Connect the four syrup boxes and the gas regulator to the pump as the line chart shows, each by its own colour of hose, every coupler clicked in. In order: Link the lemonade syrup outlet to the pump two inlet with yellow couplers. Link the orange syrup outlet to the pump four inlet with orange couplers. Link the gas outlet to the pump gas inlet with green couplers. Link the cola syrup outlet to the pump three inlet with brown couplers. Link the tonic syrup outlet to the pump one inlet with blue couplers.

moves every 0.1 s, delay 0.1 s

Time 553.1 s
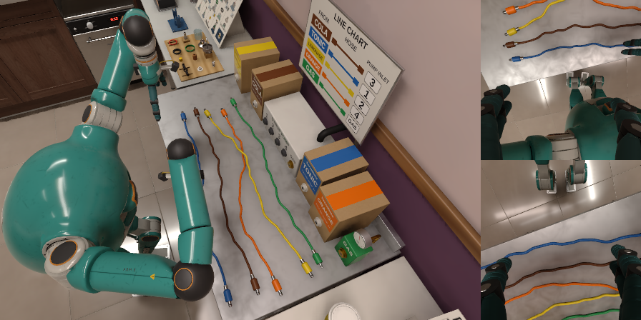C557 R462716356500600500491500600126t500425646i512574647m488574647e474673284 L436672419500600500509500400126t500575645i512426647m488426647e409651478

hold
B502501505
B508504519
B515508537
B521511552
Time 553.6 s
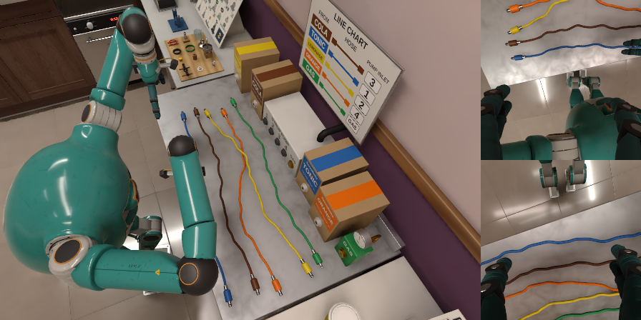C557 R464716363500600500485500599126t500425646i512574647m488574647e481673292 L434672424501600501514501401126t500575645i512426647m488426647e405651482

B524512560
B524513561
B521512556
B517509544
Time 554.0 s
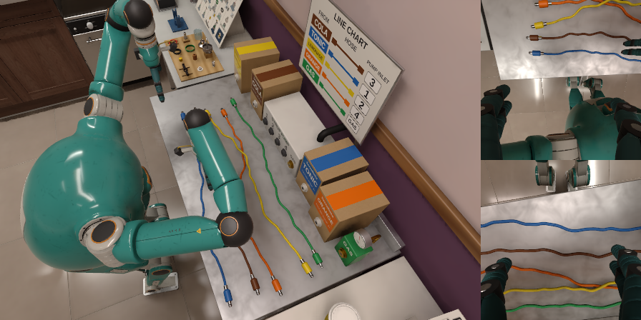C557 R471716387500600500467500595126t500425646i512574647m488574647e499673320 L430672442500600501532500405126t500575645i512426647m488426647e391651493

B511505527
hold
hold
hold
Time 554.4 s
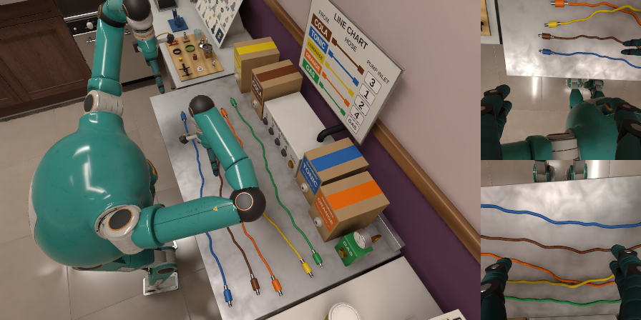C557 R472716393500600499463500593126t500425646i512574647m488574647e503673328 L429672447500600500537500407126t500575645i512426647m488426647e387651496

hold
hold
hold
hold
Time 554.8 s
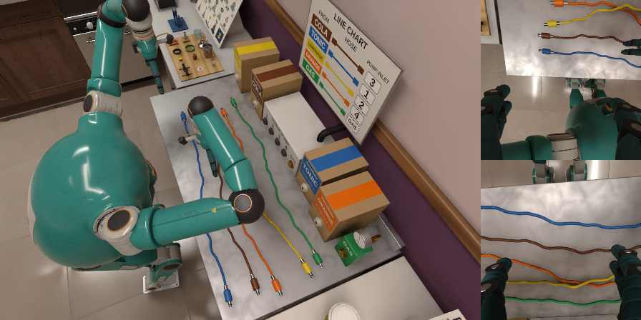C557 R471716393500600500463500593126t500425646i512574647m488574647e503673327 L429672446500600501536500407126t500575645i512426647m488426647e387651496

R502500497500501500500t500501500i500499500m500499500 L501500489494499501500t500498500i500502500m500502500
R505500494500503500500t500510500i500490500m500490500 L503501477488498502500t500490500i500510500m500510500e508503501
R507500491500504499500t500512500i500488500m500488500 L505500465481497503500t500488500i500512500m500512500
R508501489500505499500t500511500i500489500m500489500 L506497457476495504500t500489500i500511500m500511500
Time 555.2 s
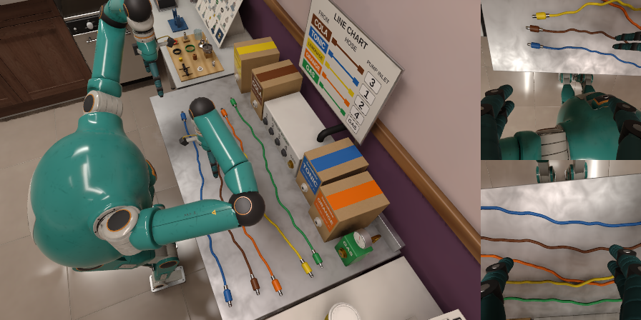C557 R473716391501600500466501594115t500433646i512565647m488565647e504673324 L430672437498599484539486409115t500567646i512435647m488435647e389652496

R510501487499506499500t500508499i500490499m500490499 L506492453473493505500t500492500i500511500m500511500
R512500485499507499500t500507500i500489500m500489500 L506487452472492507500t500493500i500511500m500511500
R514500483500507499500t500506500i500489500m500489500 L508481454471490509500t500494500i500511500m500511500e511507502
R515500481500508499500t500506500i500488500m500488500 L509476456471489510500t500494500i500511500m500511500e510507502
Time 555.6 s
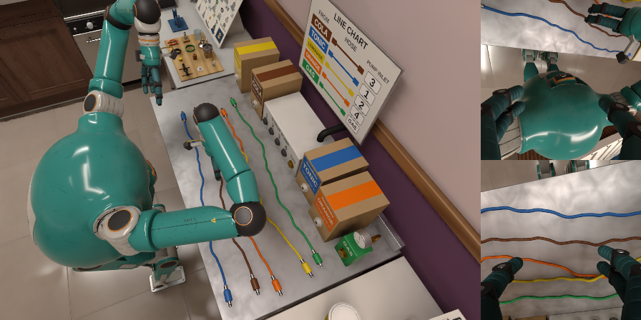C557 R479716383502600499478501597091t500443646i512551647m488551647e504673317 L433665413493580441554453430091t500557646i512449647m488449647e393653496

R515500481499508499500t500507500i500489500m500489500 L511472460471488512500t500494500i500511500m500511500e506505501
R514501481499508499500t500507500i500489500m500489500 L513468465472487513500t500493500i500511500m500511500
R514501481499509499500t500508500i500488500m500488500 L516466471473487514500t500492500i500511500m500511500
R515500481500509498500t500509500i500488500m500488500 L520465475474486515500t500491500i500512500m500512500
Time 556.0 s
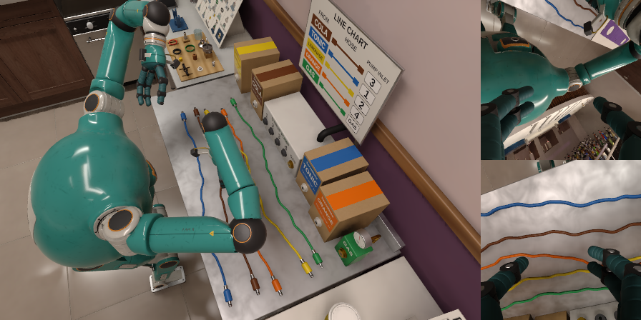C557 R486716375504600498491503600070t500451646i512538647m488538647e503674307 L440651398495549413575444464070t500549646i512461647m488461647e396655497

R515500481500508498500t500509500i500488500m500488500 L523465481474486517500t500491500i500512500m500512500
R515500481499508499500t500509500i500488500m500488500 L526466486475486517500t500491500i500512500m500512500
R515501481499508499500t500509500i500495500m500495500 L529468492476486518500t500491500i500511500m500511500
R515501481499508499500t500512500i500494500m500494500 L532469496477485519500t500489500i500506500m500506500
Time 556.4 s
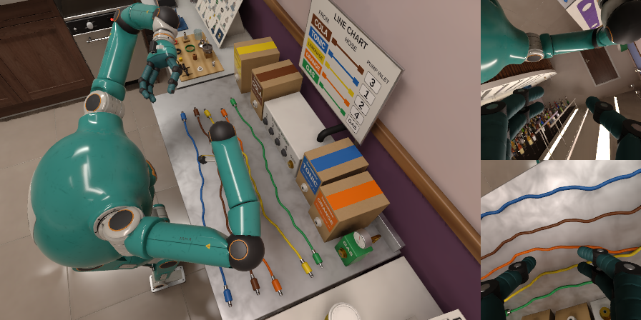C557 R492717368505600497501503600049t500461646i512527647m488527647e501674297 L450637392504518402590457496049t500539646i512473647m488473647e399657497

R515500481499509498500t500512500i500496500m500496500e493497480 L534471501478485519500t500488500i500504500m500504500e502502501
R515500481499509498500t500512500 L536475505478486520500t500488500e502501500
R515500481500508499500t500508498i500491498m500491498 L539480510479485520500t500492498i500508498m500508498
R515501481500508499500t500503500i500499500m500499500 L541484513480485521500t500496500i500501500m500501500
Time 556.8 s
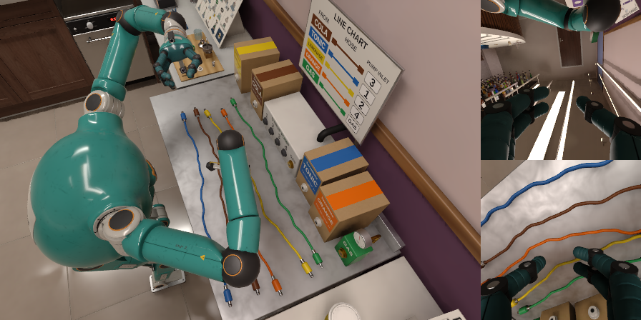C557 R499717358506600495516504599029t500475645i512521646m488521646e498674289 L469624395528488405595494529029t500525645i512479646m488479646e401658497

R515500481499508498500t500502500 L542488517480485521500t500498500
R515501481499508499500 L543494520481485522500
R515501482499509499500 L543500523481485522500t500499500i500498500m500498500
R515500482500509498500 L542504525482485522500
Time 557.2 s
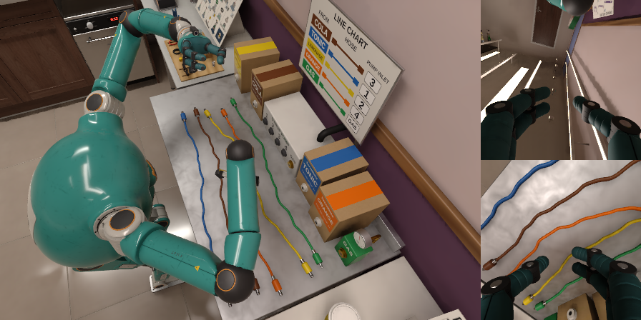C557 R505717351507600493527504596030t500476646i512523647m488523647e495675282 L486621403551476417585530544029t500524646i512478647m488478647e403660497

R515500481500508498500 L541510527482485523500
R515500481499508499500 L538512528482485523500
R515501481499508499500 L536517529483484523500
R515501481499508499500 L532520530484484523500
